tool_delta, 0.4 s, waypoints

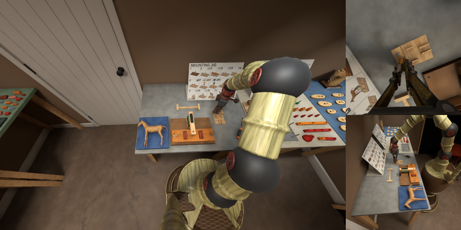R 346 767 506, 0 100 0, -34 0 -94, 7. Base. Head 0 58. Camera 806, 0 85 52, 100 0 0

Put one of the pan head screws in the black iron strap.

R495506475500500499499 B500500500
